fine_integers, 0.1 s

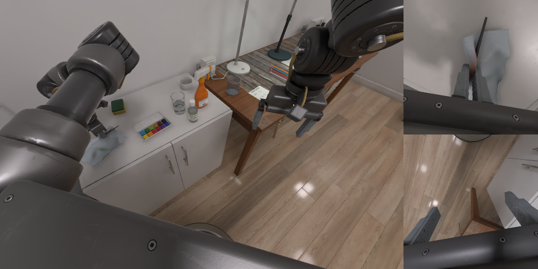R 441 -121 287, 0 0 -100, 0 100 0, 110. L 426 565 59, 8 11 -99, -44 -89 -14, 7. Base. Camera 123 18 618, 59 15 -79, 24 -97 0
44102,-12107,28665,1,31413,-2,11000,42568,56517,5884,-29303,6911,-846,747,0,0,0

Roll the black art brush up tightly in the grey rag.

44098,-12114,28664,2,31411,1,11000,42700,56646,6071,-29215,7037,-883,585,-10,0,6
